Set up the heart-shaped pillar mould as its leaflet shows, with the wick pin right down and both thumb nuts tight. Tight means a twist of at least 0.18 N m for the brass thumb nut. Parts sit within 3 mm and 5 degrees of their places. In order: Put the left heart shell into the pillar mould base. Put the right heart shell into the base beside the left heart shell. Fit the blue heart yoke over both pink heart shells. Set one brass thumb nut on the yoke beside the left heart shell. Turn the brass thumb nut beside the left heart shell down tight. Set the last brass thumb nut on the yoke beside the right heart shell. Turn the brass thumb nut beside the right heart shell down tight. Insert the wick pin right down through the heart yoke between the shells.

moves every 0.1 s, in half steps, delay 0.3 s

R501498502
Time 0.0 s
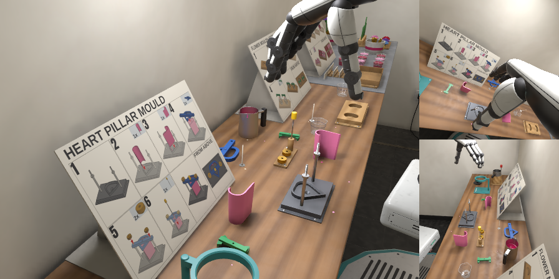C527 R544554412499600500423500564137t521485675i530648677m506649678r482650673l460647646e656512452

hold
Ri501500500m501500500r500485502l500497502
Ri503500500m502500500r501441491l502469509
Rm503500500r502417458l509424494
Ri502501500r503433425l510415454
Rr502471437l506449436
Ri501500500l501488453
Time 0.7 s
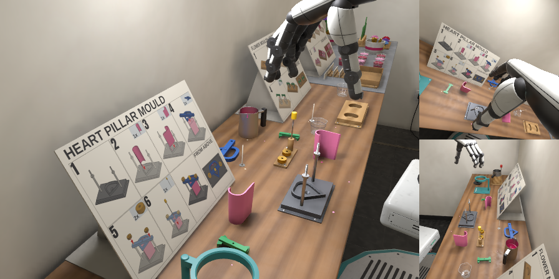C527 R544554412499600500423500564137t521485675i533648677m508649678r483586659l464605654e656512452

Rr501500493l500502483
Ri500499500r501500497l501502492
R496510501500490500500t500506502i500494501m500494500l501501495
R487524503500476500500t500511501i500490500m500488500
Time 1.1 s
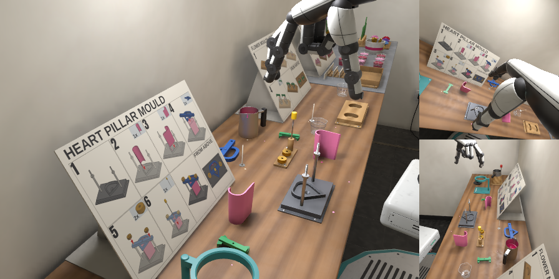C527 R544554412499600500423500564137t521484675i534647678m509649678r486557596l469555590e656512452

R480534505500468502500t500511501i501494499m500488500
R476538505498462501500t500511500m500488500
R474542504498460501500t500511500i500494499m500488500
R474542504500460502500t500512500i500490500m500488500
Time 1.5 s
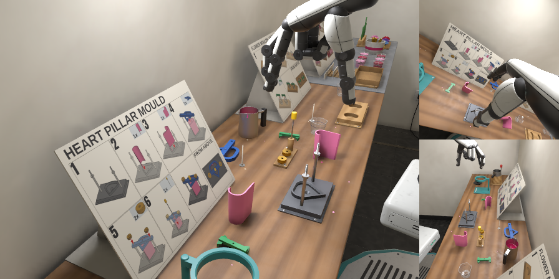C527 R542559413500600500414500552120t522495677i533635679m509638678r486557594l470556585e659512454

R476540505499460504500t500511500i500490500m500488500
R474542504497458503500t500511500i500489500m500488500
R474544504498458501500t500510500i500490500m500488500
R474544504498458501500t500509500i500489500m500488500
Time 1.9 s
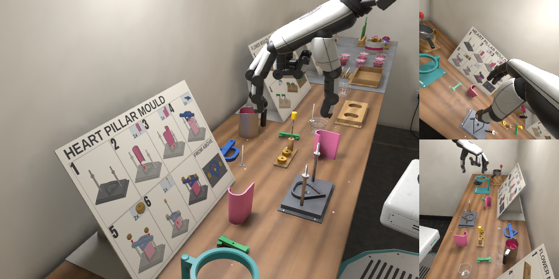C527 R536568413500600501403500523094t522509677i534625678m509623678r486557594l470556585e661512456

R474542504497460503500t500509500i500489500m500488500
R474544506497458503500t500509500i500488500m500488500
R474544504497458503500t500509500i500487500m500488500
R474542504497460503500t500510500i500487500m500488500
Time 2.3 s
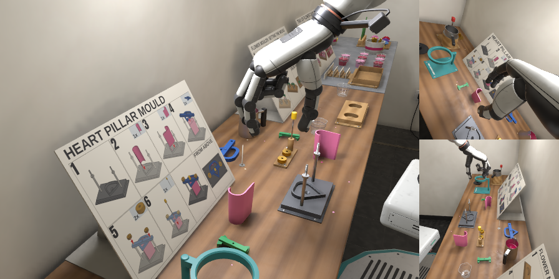C527 R530578413501600500400501491067t522521677i534611678m509607678r486557594l470556585e659512456

R474542506498460501500t500510500i500486500m500495500
R474542506498460501500t500511500i500493500m500495500
R472544504498458501500t500511500i500495500m500496500
R474544504498460501500t500507498i499495498m500493498r499501498l500500499
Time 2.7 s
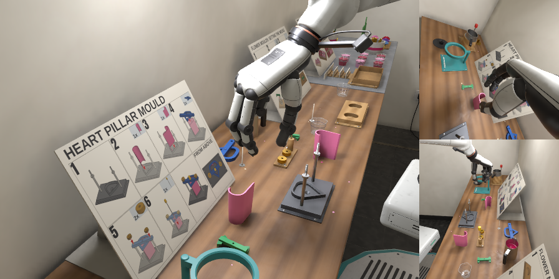C527 R524588414500600500408501460039t522533677i534594679m509592678r486557594l470556585e652512454

R474544504498458501500t500501500i500498500m500499500r499500500l500499500
R474542504498460501500t500503499i500498499m500499499l501500500
R474542504498462501500t501512498i499495499m500496499r500500497l501500497
R477540503498462501500t500501500i500501500m500501500r500501500l501500500
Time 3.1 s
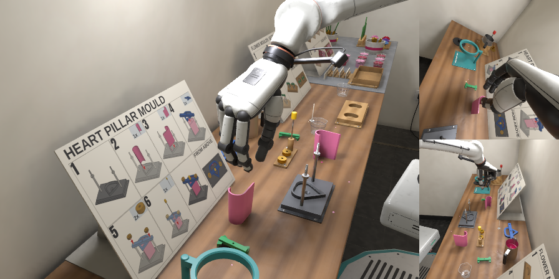C527 R518598415500600501425500433023t522543676i533587678m509587677r486557593l470556584e640515454

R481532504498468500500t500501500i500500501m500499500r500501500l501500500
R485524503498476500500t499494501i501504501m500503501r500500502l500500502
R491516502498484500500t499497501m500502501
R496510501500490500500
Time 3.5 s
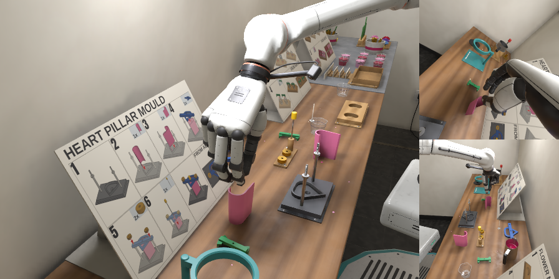C527 R513607415500600500447500415019t522547676i533587678m509587677r486557593l470555584e626520454

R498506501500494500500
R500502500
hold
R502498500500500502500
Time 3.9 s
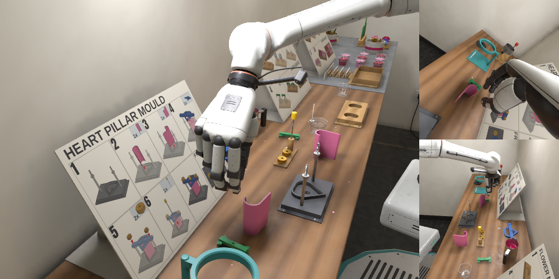C527 R511610415500600500455500411023t521544677i534589678m509589678r486557594l470556585e621522454

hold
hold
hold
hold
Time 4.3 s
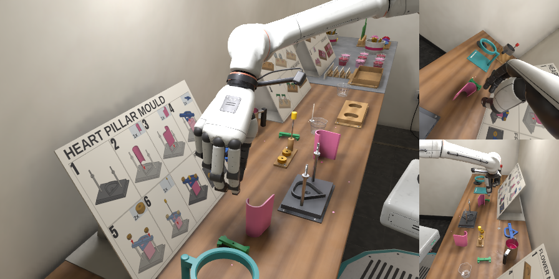C527 R511610415499600500455499411024t521544677i534589678m509589678r486557594l470556585e621522454

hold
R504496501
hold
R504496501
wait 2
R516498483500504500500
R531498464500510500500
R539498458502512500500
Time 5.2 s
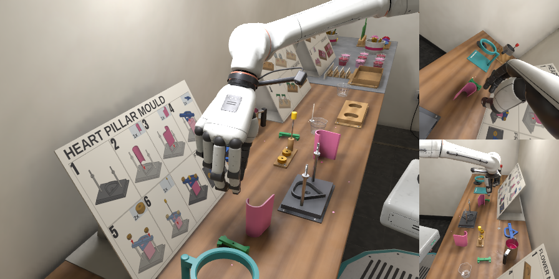C527 R511610416499600500455499411024t521544677i534589678m509589678r486557594l470556585e621522454

R536498463502510500500
R525498473500508500500
R516498485
R508498492500502500500
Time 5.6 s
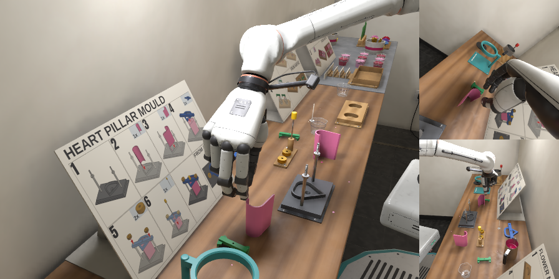C527 R518610407500600501448500414024t521544677i534589678m509589678r486557594l470556585e629518452

R505498497
hold
hold
hold
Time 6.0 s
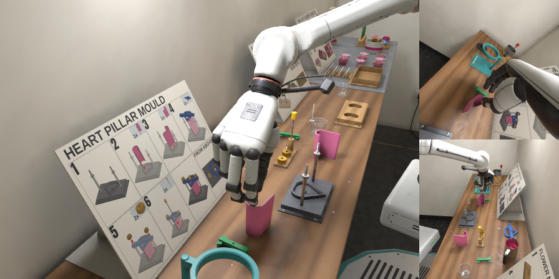C527 R519610405500600501446500416024t521544677i534589678m509589678r486557594l470556585e631518452

R502518500
R502536500
R502544500
R502538500
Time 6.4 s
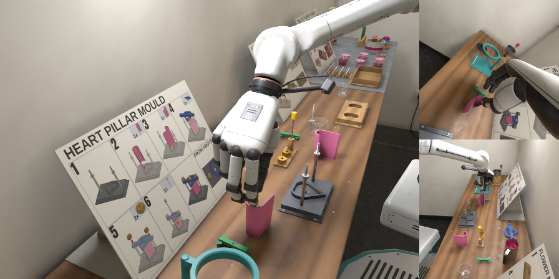C527 R519612405500600501446500416024t521544677i534589678m509589678r486557594l470556585e631518452

R502528500
R502518500
R502510500
hold
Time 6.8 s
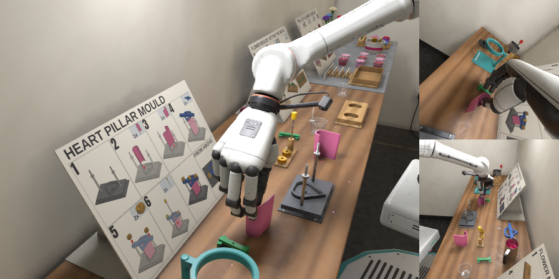C527 R519620405500600501446500416024t521544677i534589678m509589678r486557594l470556585e628519451

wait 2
Rt500506500i500495500m500495500
hold
Rt500505500i500495500m500495500
Rt500505500i500494500m500495500
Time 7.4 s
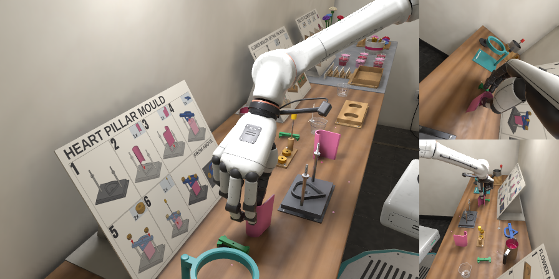C527 R519621405500600501446500416023t521544677i534589678m509588678r486557594l470556585e627519451

Rt500504500m500495500
Rt500505500i500494500m500495500
Rt500505500i500494500m500495500
Rt500505500i500494500m500495500
